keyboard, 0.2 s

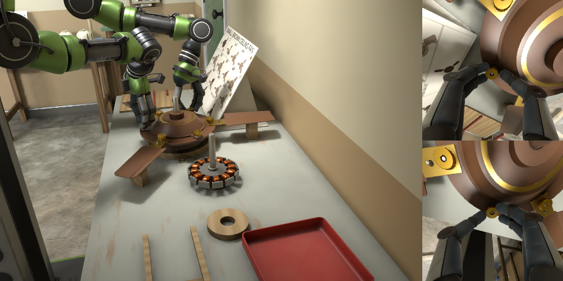R -217 434 1006, 3 100 -6, 61 -7 -79, 18, tips 0 -19 143, 12 14 145, -12 17 146. L -84 440 1113, 4 100 4, -75 6 -66, 19, tips 0 21 145, 12 -14 147, -12 -15 147. Base. Camera 526, -2 45 89, 100 4 0

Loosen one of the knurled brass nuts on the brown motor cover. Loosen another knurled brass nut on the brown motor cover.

R> d1 f2 e23 z2 thumb 0 0 1 index 0 5 1 middle 0 3 0 L> d1 q22 x19 thumb 0 -24 -12 index 0 18 -9 middle 0 16 -9
